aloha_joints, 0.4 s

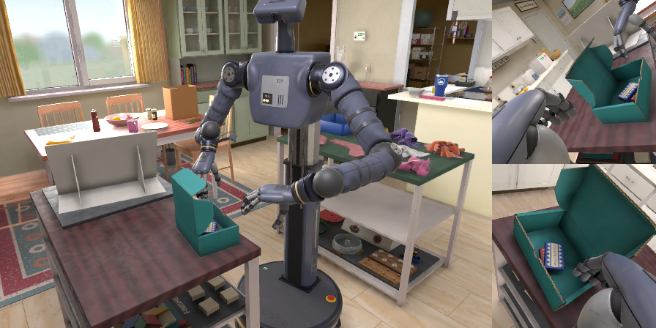R joints 7 32 -38 131 17 -80 42, 388 -94 935, -9 16 -98, 97 22 -5, 88, tips 15 -5 124, 21 98 125, 4 98 125, -13 99 122, -27 96 106. L joints 29 46 -22 81 109 -72 -73, 539 251 999, 11 -41 -91, -24 87 -42, 71, tips 15 -4 125, 21 -90 126, 4 -90 125, -12 -91 121, -27 -91 108. Torso joints 810. Base. Camera 1231 771 1468, -72 -60 -34, -63 78 -2
[0.501, 0.800, -0.392, 1.407, 1.896, -1.265, -1.275, 0.74, 0.015, -0.004, 0.125, 0.021, -0.090, 0.126, 0.004, -0.090, 0.125, -0.012, -0.091, 0.121, -0.027, -0.091, 0.108, 0.127, 0.562, -0.660, 2.282, 0.302, -1.401, 0.735, 0.92, 0.015, -0.005, 0.124, 0.021, 0.098, 0.125, 0.004, 0.098, 0.125, -0.013, 0.099, 0.122, -0.027, 0.096, 0.106, 0.810, 0.000, 0.000, 0.000]

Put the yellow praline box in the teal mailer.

[0.502, 0.800, -0.392, 1.406, 1.895, -1.265, -1.275, 0.74, 0.015, -0.003, 0.125, 0.021, -0.089, 0.126, 0.004, -0.090, 0.125, -0.012, -0.090, 0.121, -0.028, -0.092, 0.108, -0.093, 0.753, -0.349, 2.422, 0.531, -1.492, 0.992, 0.92, 0.015, -0.005, 0.125, 0.021, 0.098, 0.125, 0.004, 0.098, 0.125, -0.013, 0.099, 0.122, -0.028, 0.099, 0.105, 0.809, 0.000, 0.000, 0.000]
